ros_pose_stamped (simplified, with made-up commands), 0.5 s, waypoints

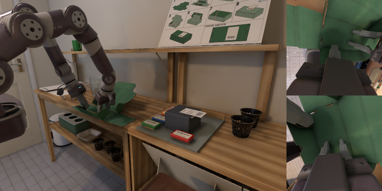R 502 -45 819, 6 42 -90, 99 -14 0, 35. L 455 43 842, 28 -31 -91, 2 -94 33, 0. Base. Camera 10 -759 1134, 73 63 -27, 64 -76 -3
right_pose: {position: {x: 0.5018, y: -0.0449, z: 0.8193}, orientation: {x: -0.738, y: -0.639, z: -0.166, w: 0.142}}
right_gripper: {position: 0.0349}
left_pose: {position: {x: 0.4549, y: 0.0430, z: 0.8423}, orientation: {x: 0.976, y: 0.031, z: 0.139, w: 0.164}}
left_gripper: {position: 0.0000}
base: {forward: 0.0000, left: 0.0000, turn_left: 0.000}

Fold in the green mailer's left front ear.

right_pose: {position: {x: 0.5005, y: -0.0447, z: 0.8081}, orientation: {x: -0.741, y: -0.636, z: -0.163, w: 0.142}}
right_gripper: {position: 0.0350}
left_pose: {position: {x: 0.4583, y: 0.0831, z: 0.8912}, orientation: {x: 0.963, y: 0.032, z: 0.248, w: 0.097}}
left_gripper: {position: 0.0001}
